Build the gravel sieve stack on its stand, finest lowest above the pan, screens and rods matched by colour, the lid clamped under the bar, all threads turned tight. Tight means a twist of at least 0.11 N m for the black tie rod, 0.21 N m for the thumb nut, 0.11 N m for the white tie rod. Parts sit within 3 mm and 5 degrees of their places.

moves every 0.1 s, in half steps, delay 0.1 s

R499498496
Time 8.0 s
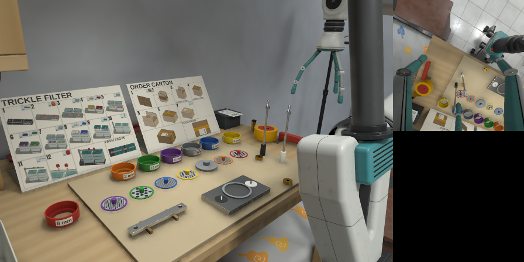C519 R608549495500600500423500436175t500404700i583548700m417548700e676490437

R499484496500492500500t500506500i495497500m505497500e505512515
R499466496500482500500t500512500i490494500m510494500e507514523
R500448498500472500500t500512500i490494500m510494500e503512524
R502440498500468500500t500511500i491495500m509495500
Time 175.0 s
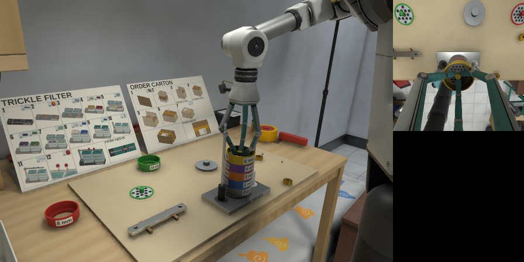C519 R531581438500600500598500521010t500488698i509505699m490506699e603475477

Rt500498500i502501500m498501500
hold
hold
Ri503502500m499501500
Rt500499500m498501500
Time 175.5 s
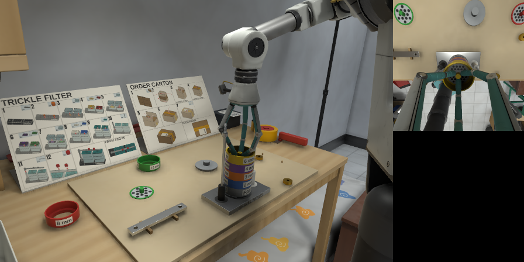C519 R531581438500600500598500521015t500485698i511506699m488507699e603475477

R499484496t500498501m498501501
R501462496
R487448513t500493501i506503501m494504501
R462444541t500488500i510506500m490506500
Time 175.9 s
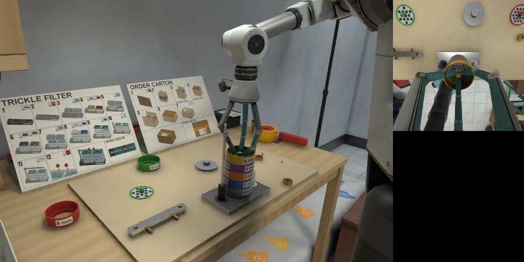C519 R530578438500600500598500521021t500483699i514508699m485508700e604475477

R431458566t500484500i514508500m486508500
R403476583t500483500i515509500m485509500
R386496568t500483500i516509500m485509500
R373512536t500483500i516509500m485509500
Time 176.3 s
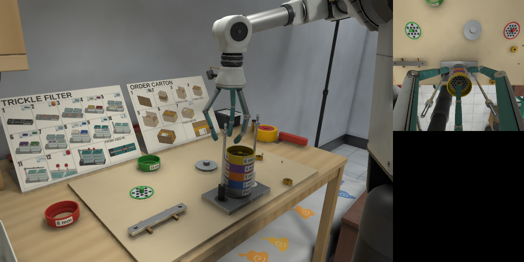C519 R520572449500600499598500521059t500463700i531518700m469518700e602476477

R366522496t500486500i513508500m487507500
R363530464
R365534446e361588491
R367538435
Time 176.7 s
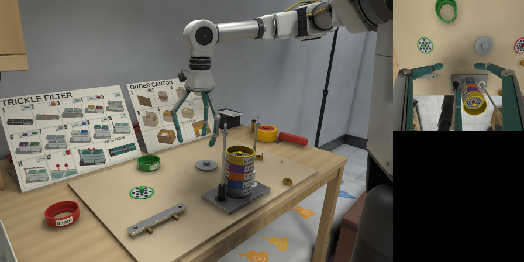C519 R498576449500600499598500521093t500447700i546527700m454526700e584490480

R369538433
R369538434
R369536434
R371538434
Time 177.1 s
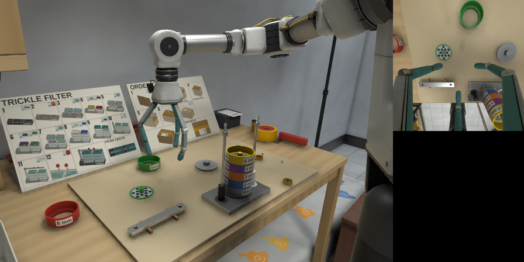C519 R476582439501600499598499521094t500447700i546527700m454526700e560503476

R371538434
R371538434
R369538434
R369536434
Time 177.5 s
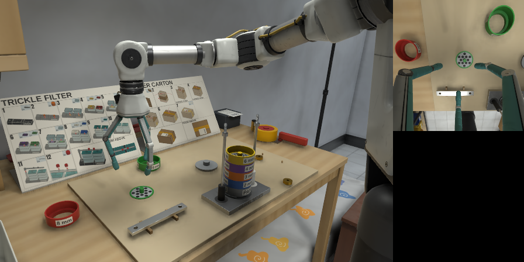C519 R455589429501600499598499521094t500447700i546527700m454526700e539512466

R371538434
R371536434
R371538434
R369536436
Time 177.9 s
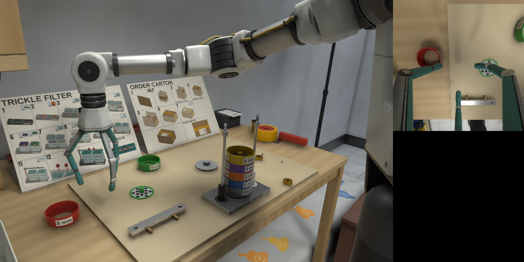C519 R434596419501600499598499521094t500447700i546527700m454526700e520516452

R385534441
R405526451
R437518467
hold
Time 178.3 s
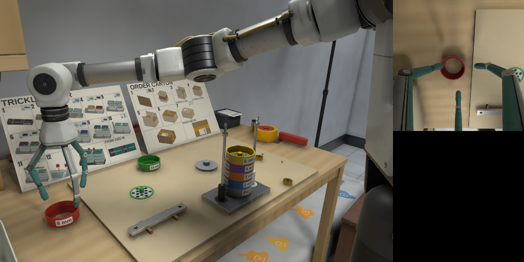C519 R415601410501600499598499521094t500447700i546527700m454526700e503515432

R488502492
hold
hold
hold
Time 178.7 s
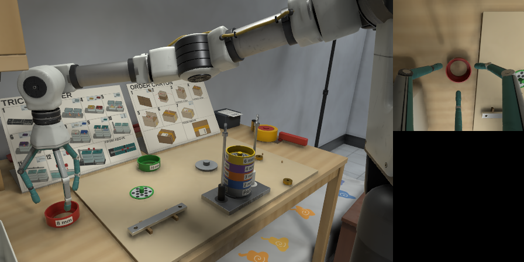C519 R412602409500600500598500521094t500447700i546527700m454526700e499515427

R503508497
R503522497
R503540497
R503550497t500503500i498498500m502499500
R502550498t500505500i496497500m504498500
